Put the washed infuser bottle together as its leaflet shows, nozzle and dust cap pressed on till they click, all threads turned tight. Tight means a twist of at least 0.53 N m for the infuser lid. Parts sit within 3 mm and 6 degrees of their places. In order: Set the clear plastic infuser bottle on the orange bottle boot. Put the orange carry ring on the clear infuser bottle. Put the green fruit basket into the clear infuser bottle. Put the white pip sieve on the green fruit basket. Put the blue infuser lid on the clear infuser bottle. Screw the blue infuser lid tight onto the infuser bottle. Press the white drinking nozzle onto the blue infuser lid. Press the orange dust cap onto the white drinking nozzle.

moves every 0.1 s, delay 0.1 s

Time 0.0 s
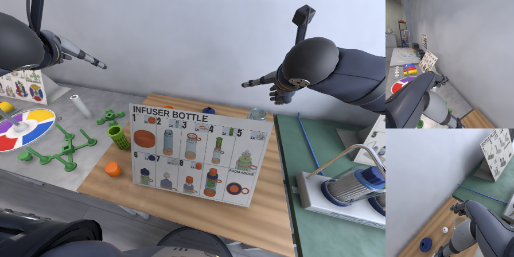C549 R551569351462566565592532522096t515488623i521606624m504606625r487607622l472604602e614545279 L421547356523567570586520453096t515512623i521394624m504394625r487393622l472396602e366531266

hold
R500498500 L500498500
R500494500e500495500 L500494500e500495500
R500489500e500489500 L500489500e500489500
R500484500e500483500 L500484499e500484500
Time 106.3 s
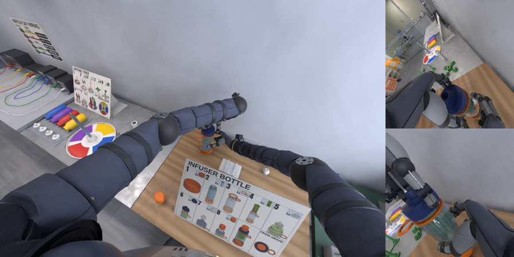C549 R519668373408539503503500600062t515507624i524585625m506584626r490543556l478542551e577598292 L517643373500600500593500464078t515500624i524407626m506407626r490460566l479461559e476581318

L500500500500501501500t500494500i500504500m500505500
L500500500500502501500
L500500500500502500500m500505500
L500500500500502499500t500495500i500504500m500505500
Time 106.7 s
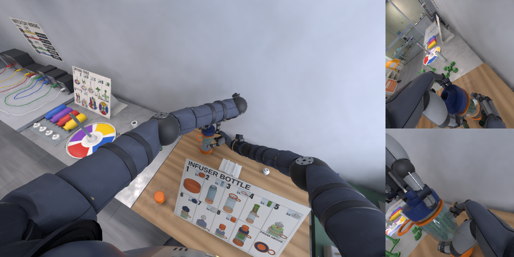C549 R519668373408539503503500600062t515507624i524585625m506584626r490543556l478542551e577598292 L517643373499600500593501463070t515496624i524410626m506411626r490460566l479461559e476581318

L500500500500503500500t500495500m500505500
L500500500500504500500t500495500i500504500m501500500
L501501500500508500500t500497500i500500499m500501499
L500501500499515500500t499491500i500503500m500505499r500500498l500500499e483499507
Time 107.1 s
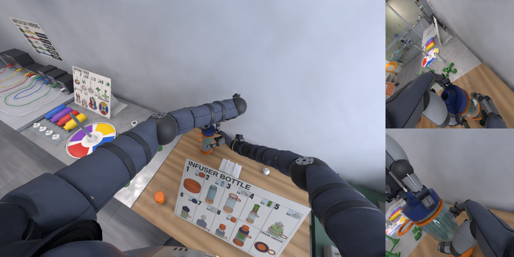C549 R519668373408539503503500600062t515507624i524585625m506584626r490543556l478542551e577598292 L517643373500600500591500459065t516493624i524413626m506413626r490460566l479461559e474582319

L500501500499525500500t500484499i499507500m500509499r500500497l500500497
L499501500500535500500t500482499i499509500m500510499
L499501500500542499500t500482499i499510500m500511499r500500497l501500498e454496513
L500501500500546499500r500500497l501499498
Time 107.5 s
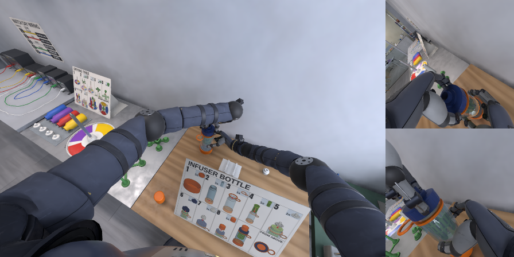C549 R519668373408539503503500600062t515507624i524585625m506584626r490543556l478542551e576598292 L517644373499600500570500429063t516491624i523413625m506413625r490460564l479461557e462582323

L500501500499548500500i500509500l501499498
L500501500499549500500t500481498r500500497l500500498e455490505
L500501500500549499500l500500498
L500501500500548499500r500500497l500500498
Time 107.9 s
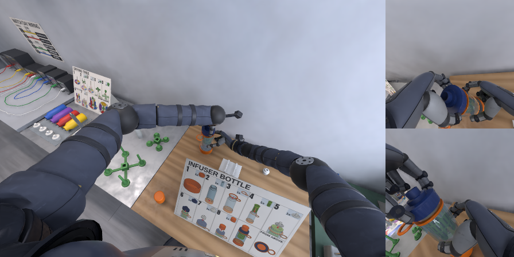C549 R519668373408539503503500600062t515507624i524585625m506584626r490543556l478542551e577598292 L517643373499600500505500400062t516491624i524414625m505414625r490460561l479460554e442578326

L500501500499547500500e471490499
L500501500499546500500r500499498l500499498e480482501
L501501500499540499500
L501501500499533499500
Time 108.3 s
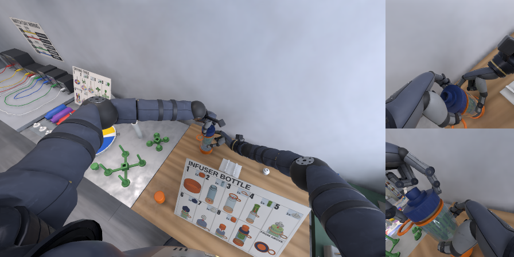C549 R520668373408539503503500600062t515507624i524584625m506584626r490543556l478542551e577598292 L517644372499600500438499422062t515491624i524414625m505414625r491460558l479460552e430573327

L500500501500530499500r499499499l500499499
L499500501500530500500
L500500501500530500500
L501500500500531500500t499481498r500498499
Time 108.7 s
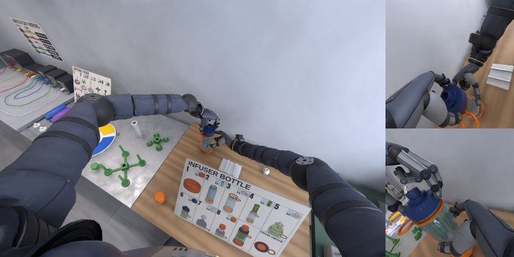C549 R519668373408539503503500600062t515507624i524585625m506584626r490543556l478542551e577598292 L517643373499600500409499459062t515491624i524414625m506414625r490458557l478458551e429572327

L501500500500534500500e520523496
L501500500500539500500
L500500500500542500500
L501500500500539500500
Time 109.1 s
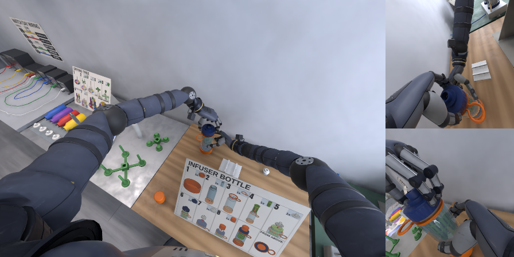C549 R519668373408539503503500600062t515507624i524585625m506584626r490543556l478542551e577598292 L517644373499600500400499510062t515492624i524414625m506414625r490457556l478458550e438581325

L501500500500530500500
L501499499500517501500
hold
hold
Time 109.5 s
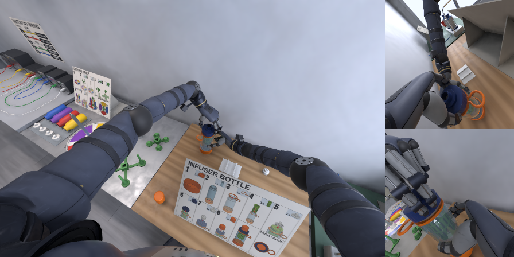C549 R519668373408538503503500600062t515507624i524584625m506584626r490543556l478542551e576598292 L517644373500600500414500551062t515492624i524415626m506415625r490457556l478458550e456579325

L499500501500500500500
hold
hold
L501499500500499500500t500487499i500505500m500506499
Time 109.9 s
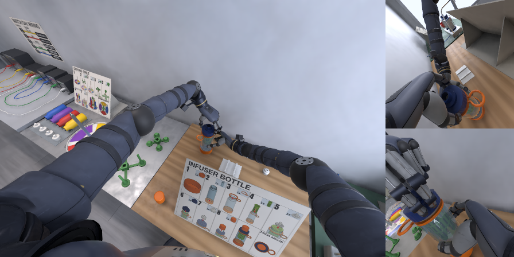C549 R520668373408539503503500600062t515507624i524584625m506584626r490543556l478542551e577598292 L517644373500600499414500552062t515492624i524415626m506415625r490457556l478458550e457579325

L500500500500497500500t500497500i500501500m500501500
L499500500500493500500t500501500i500499500m500499500
L499500500500487500500t500502500i500497500m500497500
L499501501501477500500t501503500i500496500m500496500
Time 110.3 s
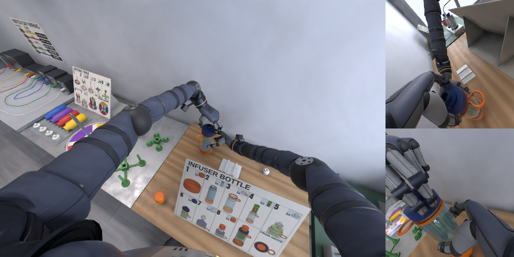C549 R519668373408539503503500600062t515507624i524585625m506584626r490543556l478542551e576598292 L517644373500600499412500547065t514494624i524414626m506414626r490457556l478458550e454580325

L500500500500468500500t501505500i500494500m500495500r500501501l500500501e454502501
L500500499500464500500t501505500i500495500m500495500r500502504l500502504
L500500499500462500500r500501503l501503504
L500499500500463499500t500501500r500502506l500501504
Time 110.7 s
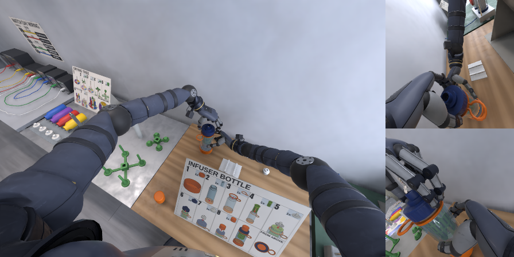C549 R519668373408539503503500600062t515507624i524585625m506584626r490543556l478542551e577598292 L517644373499600500400499505076t515499624i524408626m506409626r490458557l478459552e437580325

L500499499500466499500r500501504l500500502
L500500499500467500500r500500504l500500502e489496499
L501500500500466500500r500500502l500500502e494505497
L500501500500465500500r500500502
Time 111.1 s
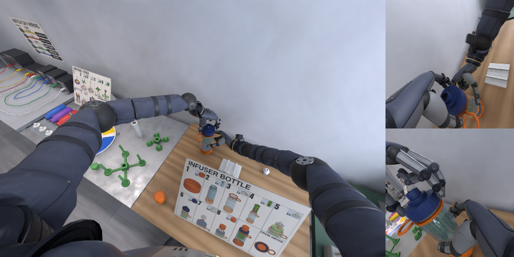C549 R519668373408539503503500600062t515507624i524584625m506584626r490543556l478542551e577598292 L517644373499600500411499454078t515500624i524407626m506407626r490459563l478460556e428577325

L500500501501464500500r500500502l500500502
L501499501501460500500r500500502
L501500500500455500500
L500500500500453500500l501500501
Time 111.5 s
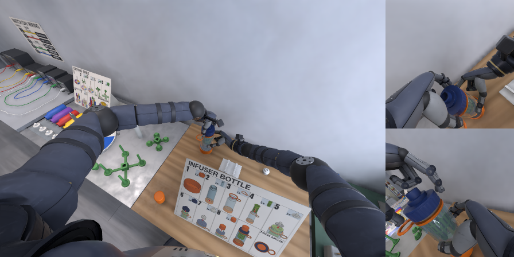C549 R519668373408539503503500600062t515507624i524585625m506584626r490543556l478542551e577598292 L517644373500600500450500414078t515500624i524407626m506407626r490459565l478460558e430581324

L500500501500452501500e538508500
L500500501500452501500
L501500500500452501500l500501501
L500501499500452502500e550503493
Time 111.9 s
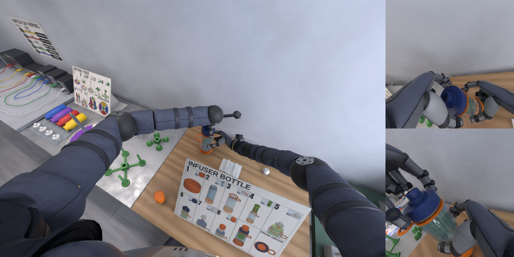C549 R519668373408539503503500600062t515507624i524585625m506584626r490543556l478542551e577598292 L517643373501600500519500402078t515500624i524407626m506407626r490459566l479460559e444586324

L500500499500453502500
L500500499499460501500e545493492
L500501498499469501500e536488494
L499499500500482501500
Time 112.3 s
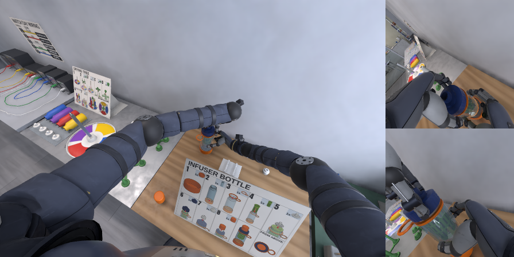C549 R519668373408539503503500600062t515507624i524585625m506584626r490543556l478542551e577598292 L517644373500600500576500435078t515500624i524407626m506407626r490459566l478461560e464586321

hold
hold
hold
L500500500500501500500t500494500i500504500m500505500e499496502
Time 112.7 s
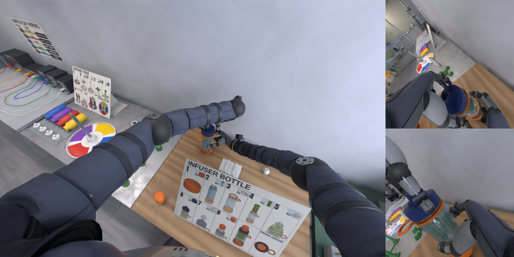C549 R519668373408539503503500600062t515507624i524585625m506584626r490543556l478542551e577598292 L517644373500600500586500448078t515500624i524407626m506407626r490459566l478461560e470584320

L501500500500502500500e498493503
L500500500500502500500t500494500i500504500m500505500
L500500500500503500500t500494500i500504500m500505500
Lt500495500i500504500m500505500
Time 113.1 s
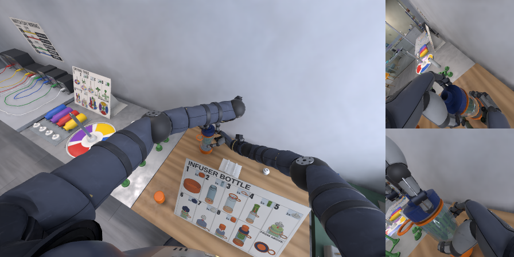C549 R519668373408539503503500600062t515507624i524584625m506584626r490543556l478542551e577598292 L517644373499600500585500447068t515494624i524411626m506411626r490459566l478461560e469582320

L500500500500503500500t500499500i500504500m501500500
L500501500500508500500t500494500i499502500m500502499r500500499l500500499
L500501500499515500500t500487500i499505500m500506499r500500497l501500497e483497506
L500501500499526500500t500481499i499507500m500509499
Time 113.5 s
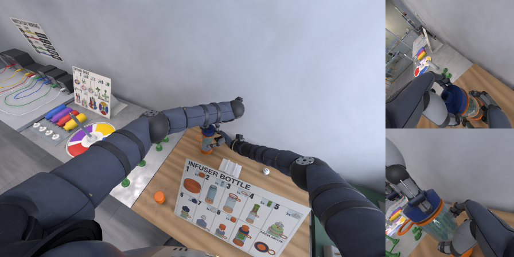C549 R519668373408539503503500600062t515507624i524585625m506584626r490543556l478542551e577598292 L517644373499600500580501441065t516493624i524413625m506413625r490459566l478461560e467582321

L499501500500535500500i500508500r500500497l501499497
L499501500500541499500t500482498i500510500m500510499r500500497l501499497
L499500500499545499500
L500500500499546500500r500500497l500500498
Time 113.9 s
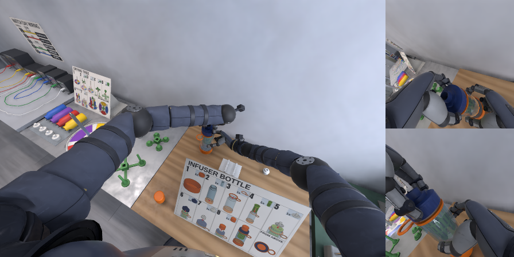C549 R519668373408539503503500600062t515507624i524585625m506584626r490543556l478542551e577598292 L517644373500600500542500409063t516491624i524413625m506413625r490459562l479460556e452580325

L500501500500546500500t499482498i499509500r500500497l500500498
L500500500500546499500e464490501
L500500500499545499500m501509499r500499497l500499498
L500500500499540499500
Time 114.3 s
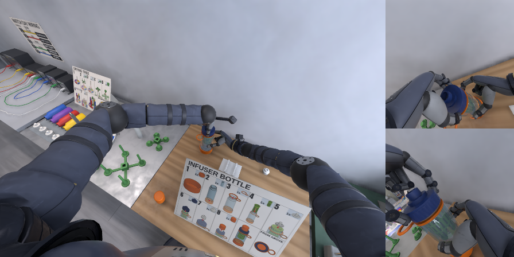C549 R519668373408539503503500600062t515507624i524585625m506584626r490543556l478542551e577598292 L517644373499600500474500404062t516491624i524413626m505414625r491460559l479460553e435577326

L500500500499533499500
L500500501500519499500i500509500r499499499l500499499
hold
hold
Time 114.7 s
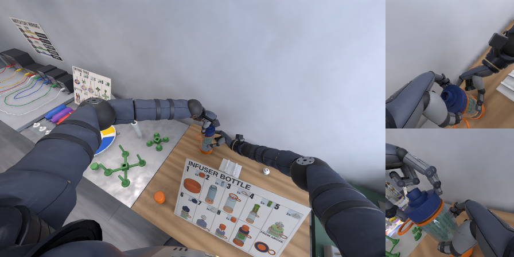C549 R520668373408539503504500600062t515507624i524585625m506584626r490543556l478542551e577598292 L517644373500600500433500426062t517491624i523413626m506414625r490458557l479459552e428575326

hold
L501500500500511500500t498471495i499514499m500514497r500499500e499493501
L501500499500521500500t499459490i499521498m500520496
L500500500500523500500t499458489m501521495
